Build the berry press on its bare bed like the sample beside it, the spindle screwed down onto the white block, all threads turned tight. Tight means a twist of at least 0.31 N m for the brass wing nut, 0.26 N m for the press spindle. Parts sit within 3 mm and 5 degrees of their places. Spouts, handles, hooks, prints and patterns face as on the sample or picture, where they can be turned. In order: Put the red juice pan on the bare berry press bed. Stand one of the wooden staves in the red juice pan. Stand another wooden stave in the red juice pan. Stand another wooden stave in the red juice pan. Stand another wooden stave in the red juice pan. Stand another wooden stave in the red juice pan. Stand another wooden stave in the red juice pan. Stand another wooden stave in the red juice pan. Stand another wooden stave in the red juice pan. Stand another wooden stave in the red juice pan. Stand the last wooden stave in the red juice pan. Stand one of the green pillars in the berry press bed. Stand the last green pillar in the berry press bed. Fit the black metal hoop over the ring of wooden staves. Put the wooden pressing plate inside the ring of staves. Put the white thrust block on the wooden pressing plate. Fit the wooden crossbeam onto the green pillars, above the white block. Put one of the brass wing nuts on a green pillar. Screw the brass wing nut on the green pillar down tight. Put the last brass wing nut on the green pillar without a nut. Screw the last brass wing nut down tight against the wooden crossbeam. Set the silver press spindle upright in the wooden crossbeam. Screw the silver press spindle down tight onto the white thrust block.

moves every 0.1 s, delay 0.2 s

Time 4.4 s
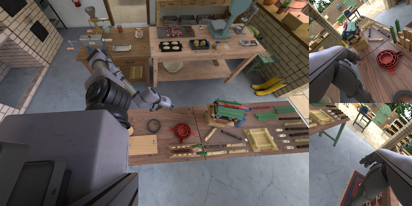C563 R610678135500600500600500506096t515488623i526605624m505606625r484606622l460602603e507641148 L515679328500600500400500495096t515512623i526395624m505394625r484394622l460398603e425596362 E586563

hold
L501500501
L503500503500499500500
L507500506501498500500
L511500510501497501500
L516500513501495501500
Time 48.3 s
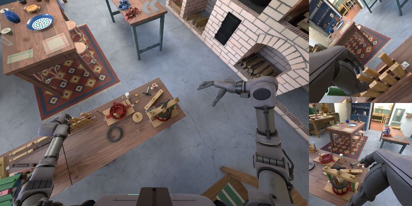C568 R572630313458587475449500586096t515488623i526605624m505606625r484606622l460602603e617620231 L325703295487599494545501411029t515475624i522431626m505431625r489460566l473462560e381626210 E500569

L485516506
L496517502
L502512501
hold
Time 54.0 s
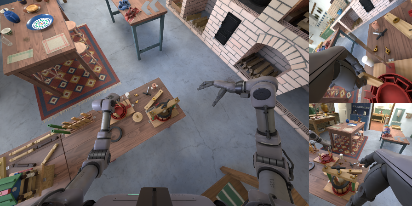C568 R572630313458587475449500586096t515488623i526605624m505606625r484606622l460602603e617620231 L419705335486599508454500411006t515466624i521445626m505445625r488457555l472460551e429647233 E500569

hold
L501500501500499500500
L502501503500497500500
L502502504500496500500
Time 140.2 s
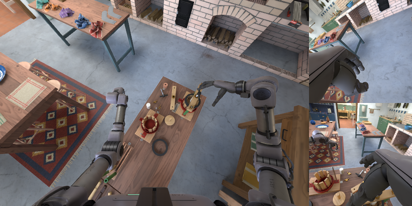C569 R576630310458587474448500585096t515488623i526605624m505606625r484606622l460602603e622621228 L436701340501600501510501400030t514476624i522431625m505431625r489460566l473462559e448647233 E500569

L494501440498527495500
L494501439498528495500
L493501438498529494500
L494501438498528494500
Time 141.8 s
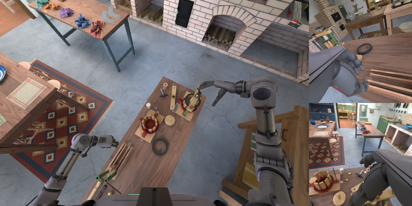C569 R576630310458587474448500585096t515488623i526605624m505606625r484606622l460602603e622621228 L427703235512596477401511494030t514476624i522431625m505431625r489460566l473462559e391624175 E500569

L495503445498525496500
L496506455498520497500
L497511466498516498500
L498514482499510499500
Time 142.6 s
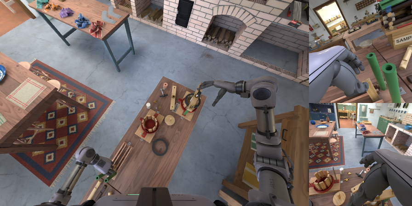C569 R576630310458587474448500585096t515488623i526605624m505606625r484606622l460602603e622621228 L425710204507594468412521543030t514476624i522431625m505431625r489460566l473462559e402627166 E500569

hold
hold
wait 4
L500505499500498500500t501497500i500503500m500504500
L500510499501496500500t501496500i500505500m500505500
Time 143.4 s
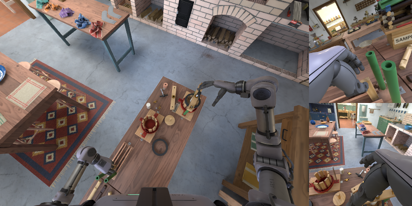C569 R576630310458587474448500585096t515488623i526605624m505606625r484606622l460602603e622621228 L425710204507594468412521543030t514476624i522431625m505431625r489460566l473462559e402628166 E500569

L500511499m500505500
L500511500500499501500t500497500i500505500m500505500
L501511500t500497500i500505500m500505500
L501510501500500500500t500497500i500505500m500505500
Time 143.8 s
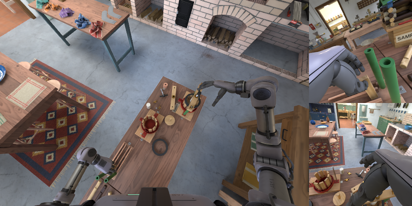C569 R576630310458587474448500585096t515488623i526605624m505606625r484606622l460602603e622621228 L425714203508595469410521540021t515472624i522435625m505436625r489460566l473462559e404629166 E500569

L500507500t500497500i500505500m500505500
L499504500t500497500i500505500m500505500
Lt500496500i499505500m500505500
Li499506500m500506500
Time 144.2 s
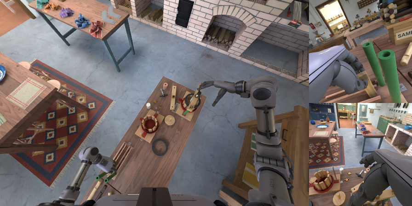C569 R576630310458587474448500585096t515488623i526605624m505606625r484606622l460602603e622621228 L425718203508595468410520539012t515469624i521442625m505443626r489460566l473462559e407632167 E500569

Li500502499m500502499
L500501500t501490497i500505498m500504497r500500498l500500499
L500499500t502482493i499507496m500507495r500500497l500500497
L500491500t502480493i499509496m500509495
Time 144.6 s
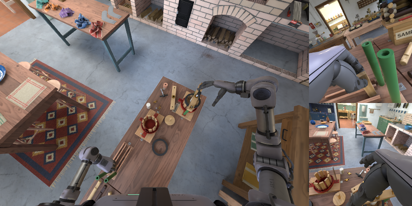C569 R576630310458587474448500585096t515488623i526605624m505606625r484606622l460602603e622621228 L425718203508595468410520539008t515469625i521445626m505446626r489460566l473462559e407632167 E500569

L500481501t501480493i499511496m500510495r500500497
L503470505500499500500t501481494r500500497l500500498
L508462512l500500498
L514457521500498500500t502481493r500500497l500500498
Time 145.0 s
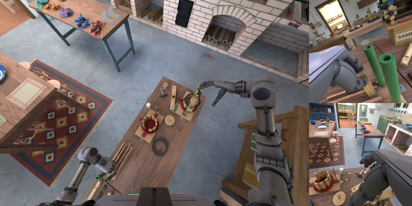C569 R576630310458587474448500585096t515488623i526605624m505606625r484606622l460602603e622621228 L425712204507595469410520539006t515466624i521445625m505446625r489460562l473462556e401627165 E500569

L519454529500497499500m500509496l500499498
L521454532
L520456531499498499500r500499498l500499498
L519460528499498499500
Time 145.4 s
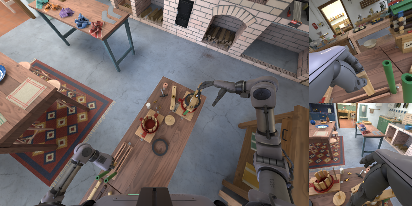C569 R576630310458587474448500585096t515488623i526605624m505606625r484606622l460602603e622621228 L432693214508595469409520537006t515466624i521445625m505446625r489460559l473462554e391620171 E500569

L515466524500498499500
L511476518r500499499l500499499
L507485512
L504493505499499500500
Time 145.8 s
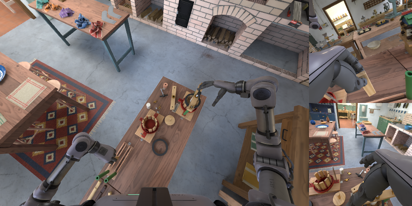C569 R576630310458587474448500585096t515488623i526605624m505606625r484606622l460602603e622621228 L439676226510595470408520535006t515466624i521445625m505446625r488459557l473461552e386620179 E500569

Lr500499499l500499499
hold
hold
B500500499
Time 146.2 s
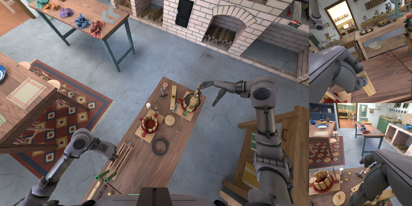C569 R576630310458587474448500585096t515488623i526605624m505606625r484606622l460602603e622621228 L441674228510594469408521534006t515466624i521445625m505446625r488457556l472460551e386620180 E500569

B500501495
B500502489
B499503482
B499504476
B499506471
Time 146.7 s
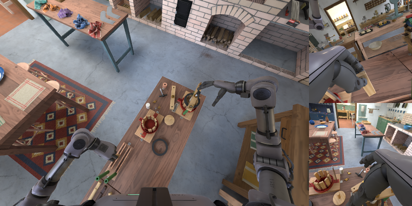C569 R578630309458587475449500586096t515488623i526605624m505606625r484606622l460602603e622621225 L441674228510594469409521535006t515466624i521445625m505446625r488457556l472460551e385620183 E500569

B499507465
B499508460
B499509455
B498510450
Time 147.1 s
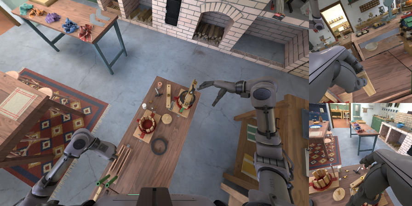C569 R574635305457587476451500587096t515488623i526605624m505606625r484606622l460602603e617626219 L436679227509594468409521537006t515466624i521445625m505446625r488457556l472460551e379625184 E500569

B498511444
B499512441
L500500501 B499513436
B498513433
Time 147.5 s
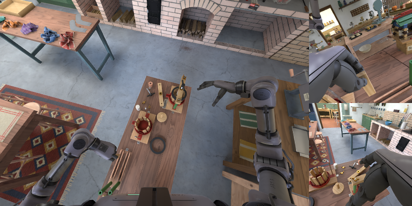C569 R576631307457587476452500588096t515488623i526605624m505606625r484606622l460602603e618621219 L437674231508594468410521538006t515466624i521445625m505446625r488457556l472460551e379621190 E500569

B498514428
B498515424
B498515423
B498516420
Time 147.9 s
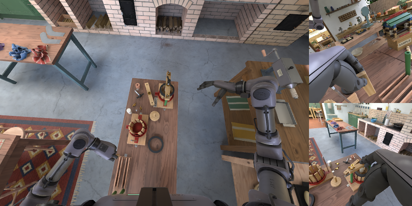C568 R577632304457587477453500588096t515488623i526605624m505606625r484606622l460602603e617622215 L436675229508594468410521539006t515466624i521445625m505446625r488457556l472460551e378622189 E500569

B499516418
B499517416
B498517416
B498517415
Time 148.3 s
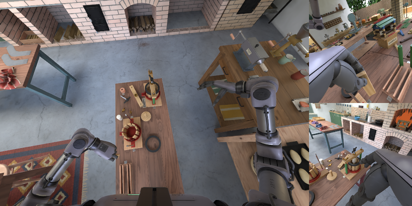C569 R579630307456587477454500589096t515488623i526605624m505606625r484606622l460602603e619620218 L437673235508594468411521540006t515466624i521445625m505446625r488457556l472460551e379620195 E500569

B498517414
B498516416
B498516416
B498517415
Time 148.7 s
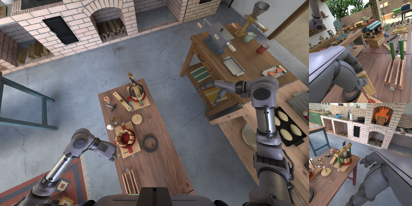C569 R576631304456587478455500589096t515488623i526605624m505606625r484606622l460602603e615622214 L434675232508594468411521540006t515466624i521445625m505446625r488457556l472460551e375622192 E500569

B498517418
B498516421
B499516421
B499515424
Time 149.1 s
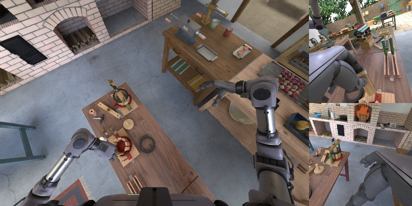C569 R579631308456587477454500589096t515488623i526605624m505606625r484606622l460602603e620622219 L438675234508594468410521539006t515466624i521445625m505446625r488457556l472460551e380622194 E500569

B498514426
B498513430
B498513435
B499513439
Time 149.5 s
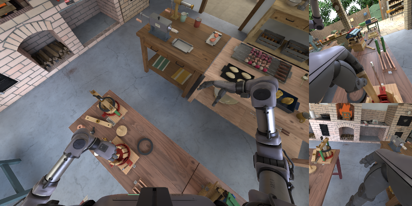C569 R576633305457587477453500588096t515488623i526605624m505606625r484606622l460602603e618623217 L436677230508594468410521539006t515466624i521445625m505446625r488457556l472460551e378624189 E500569

B499512442
B499510447
B498509452
B498508458
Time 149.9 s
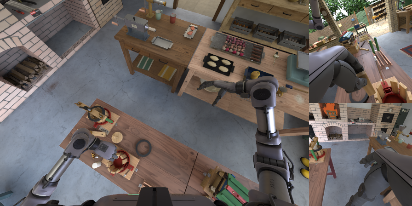C568 R575631308457587477453500588096t515488623i526605624m505606625r484606622l460602603e616621222 L435674234508594468410521538006t515466624i521445625m505446625r488457556l472460551e377621192 E500569

B499507463
B499506469
B499505475
B500504480
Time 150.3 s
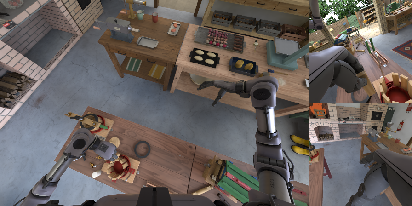C569 R576629309457587476451500587096t515488623i526605624m505606625r484606622l460602603e619620224 L437673231509594468409521536006t515466624i521445625m505446625r488457556l472460551e381620186 E500569

B500503485
B500502491
hold
hold
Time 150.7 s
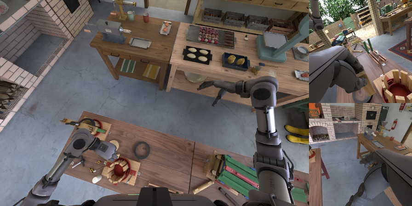C569 R574629310458587475449500586096t515488623i526605624m505606625r484606622l460602603e619620227 L437673230510594469409521535006t515466624i521445625m505446625r488457556l472460551e382620183 E500569

hold
hold
L507500494500499498500
L514501487501499494500
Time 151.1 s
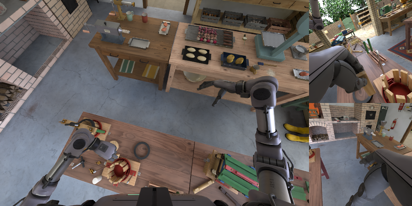C569 R574629310458587474449500586096t515488623i526605624m505606625r484606622l460602603e619620228 L437673229510594469408521534006t515466624i521445625m505446625r488457556l472460551e382620182 E500569

L520509476501500489500
L522517466499501485500
L519526456498503485500
L513531453499505489500
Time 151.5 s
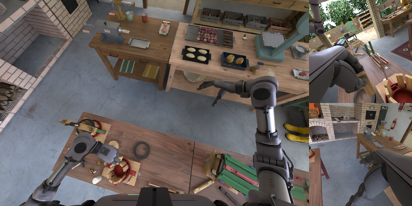C569 R573629310458587474449500586096t515488623i526605624m505606625r484606622l460602603e619620228 L444676221521593469411531534006t515466624i521445625m505446625r488457556l472460551e388621173 E500569

L510535455500503500500
L507536464500499511500
L503536477501496517500
L499534489501494518500
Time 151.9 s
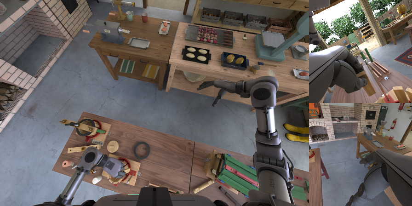C569 R574629310458587474449500586096t515488623i526605624m505606625r484606622l460602603e619620228 L450689202527590467416539537006t515466624i521445625m505446625r488457556l472460551e408625156 E500569

L499528496501496512500
L499520499
L499510501
L499503501500500501500
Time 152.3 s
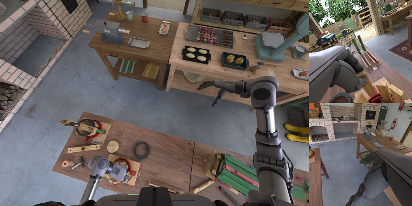C569 R574629310458587474449500586096t515488623i526605624m505606625r484606622l460602603e619620228 L450703197512594469408522531006t515466624i521445625m505446625r488457556l472460551e423629151 E500569

hold
L500499501
hold
L498500501500500502500
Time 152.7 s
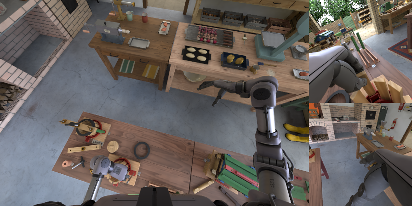C569 R574629310458587474449500586096t515488623i526605624m505606625r484606622l460602603e619620228 L450705197511594469407521532006t515466624i521445625m505446625r488457556l472460551e424630152 E500569

L495501501500500503500
L495501502500500503500
L495501502500500503500
L498502501
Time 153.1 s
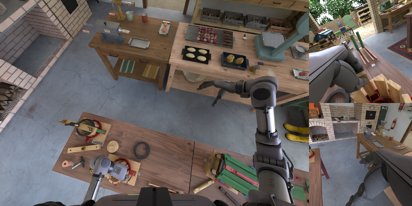C569 R574629310458587474449500586096t515488623i526605624m505606625r484606622l460602603e619620228 L448705197508595469407519532006t515466624i521445625m505446625r488457556l472460551e424630152 E500569

L499503500
L500504500
L500505500
L500506500
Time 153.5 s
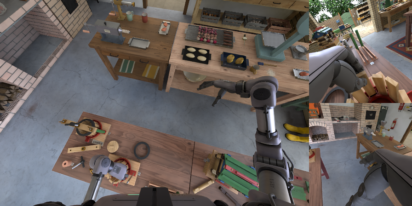C569 R574629310458587474449500586096t515488623i526605624m505606625r484606622l460602603e619620228 L447706198507595469407517532006t515466624i521445625m505446625r488457556l472460551e425630152 E500569

L500506500
L500505500t503480493m500508496
L500505500
L500506501
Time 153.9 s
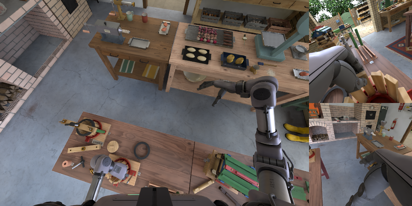C569 R574629310458587474449500586096t515488623i526605624m505606625r484606622l460602603e619620228 L447708198507595469407517532006t515466624i521445625m505446625r488457556l472460551e426631153 E500569

L500506501
L500506500
hold
L500501500
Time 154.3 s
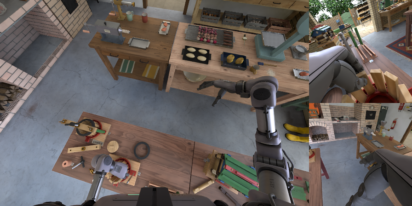C569 R574629310458587474449500586096t515488623i526605624m505606625r484606622l460602603e619620228 L447711198507595469407517531006t515466624i521445626m505446625r488457556l472460551e427632154 E500569

hold
hold
Lt501488496i499507497m500505498
L500499500t500498500i500501500m500501500
Lt500501500i500499500m500499500
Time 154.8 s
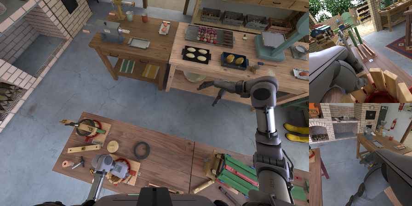C569 R574629310458587474449500586096t515488623i526605624m505606625r484606622l460602603e619620228 L447711198507595469407517532006t515466624i521445626m505446625r488457556l472460551e427632154 E500569

hold
Lt500500499i500499500m500499500
L500498500t500500499i500499500m500499500
L500490500t500504500i500496500m500496500
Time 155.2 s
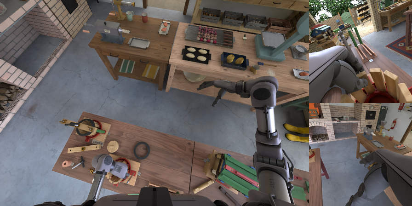C569 R574629310458587474449500586096t515488623i526605624m505606625r484606622l460602603e619620228 L447711198507595469407517532010t515469624i521443626m505444626r488457556l472460551e427632154 E500569

L500482501500499500500t500506500i501492499m500491499r500502504l500502503
L499477508500494502500t500504501i501493500r500503506l500501504
L499476518500488504500t500501500m500495500r500503507l500501504
L497476531499482507500t500498500i500499500r500501506l500501505
